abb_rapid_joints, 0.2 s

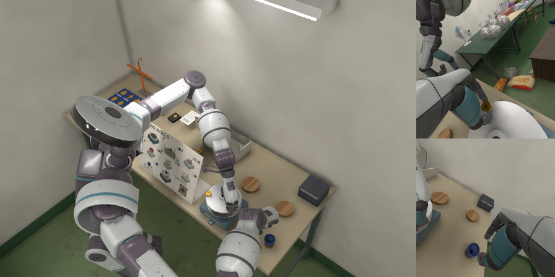R joints 94 55 -89 119 55 -53 38, 638 -116 983, 0 0 -100, 82 57 0, 22, tips 21 29 153, 22 88 155, 9 54 93. L joints 99 51 -104 127 70 -40 6, 495 32 940, 0 0 -100, -26 96 1, 13, tips 21 -35 153, 24 -82 155, 9 -56 87. Torso joints 518. Base. Camera 388 -939 2440, 2 69 -72, 100 -7 -4
T_ROB_R: MoveAbsJ [93.5,54.9,-89.5,119.4,55.4,-53.4,38.4], vmax, fine, tool0;
T_ROB_R: g_MoveTo 22.2;
T_ROB_R: Set_thumb [21.0,28.5,153.0];
T_ROB_R: Set_index [22.1,88.1,154.8];
T_ROB_R: Set_middle [8.7,54.2,92.9];
T_ROB_L: MoveAbsJ [99.1,50.8,-104.1,126.7,69.7,-40.4,5.7], vmax, fine, tool0;
T_ROB_L: g_MoveTo 13.1;
T_ROB_L: Set_thumb [21.1,-35.0,152.9];
T_ROB_L: Set_index [23.5,-81.6,155.1];
T_ROB_L: Set_middle [9.0,-55.5,86.7];
Set_torso [517.7];
Set_base [0.0,0.0,0.0];

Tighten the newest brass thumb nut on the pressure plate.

T_ROB_R: Set_thumb [21.2,28.4,153.0];
T_ROB_R: Set_index [22.1,87.4,154.8];
T_ROB_R: Set_middle [8.6,54.1,92.9];
T_ROB_L: g_MoveTo 0.0;
T_ROB_L: Set_thumb [21.6,-48.9,150.0];
T_ROB_L: Set_index [25.0,-67.2,152.2];
T_ROB_L: Set_middle [9.0,-55.5,86.4];
